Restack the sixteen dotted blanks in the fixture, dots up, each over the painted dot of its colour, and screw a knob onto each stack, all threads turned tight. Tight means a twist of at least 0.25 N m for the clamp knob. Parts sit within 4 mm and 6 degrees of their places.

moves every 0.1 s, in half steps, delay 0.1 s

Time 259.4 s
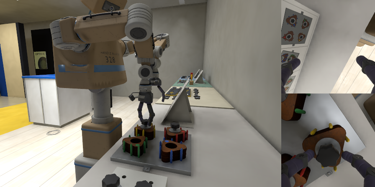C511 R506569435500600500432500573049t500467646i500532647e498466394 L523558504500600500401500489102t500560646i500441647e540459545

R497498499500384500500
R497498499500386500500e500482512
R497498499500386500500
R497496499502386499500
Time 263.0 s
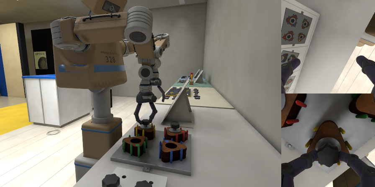C511 R506569435500600501402500478031t500476645i500524646e498471390 L523558504500600500401500489102t500560646i500441647e540459545

R496496498498616501500
R496496498500614500500
R494496499500616500500
R494496499500616500500e501504502
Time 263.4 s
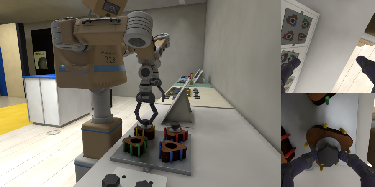C511 R507569435501600500419500559032t500476645i500524646e497476389 L523558504500600499401500489102t500560646i500441647e540459545

R494498499500614500500e503494505
R494496499500614500500 Le499496498
R494496499501614502500e501494502
R494498499501616502500
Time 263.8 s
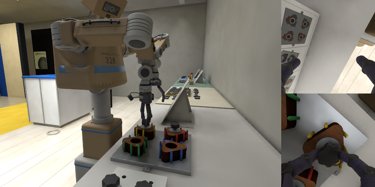C511 R507569435501600500489500599031t500476645i500524646e497475389 L523558504500600500401500489102t500560646i500441647e540458545

R496496501500616500500e500504500
R496496501500616500500e500498500
R496496501500612500500t500517494i500474490
R496496501500602500500t500506499i500491498e499508498
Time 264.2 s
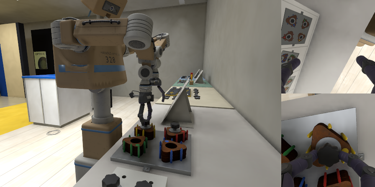C511 R506569435500600499566500575032t500476645i500524646e497476390 L523558504500600500401500489102t500560646i500441647e540458545

R496496501500582500500t500499500i500501500
R496498501502516499500t500497500i500503500
R497498499502452499500t500495500i500504500
R497498499500410500500t500492500i500506500e504482507
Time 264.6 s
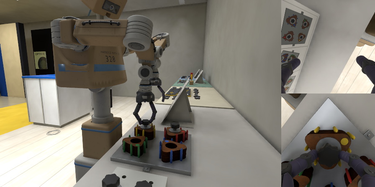C511 R506570435500600500588500548037t500474646i500528647e497477389 L523558504500600500401500489102t500560646i500441647e540458545

R498496501500392500500t500494500i500506499
R498496501500388500500i500504500
R497496499500386500500i500501500
R497498499500386500500e502476511
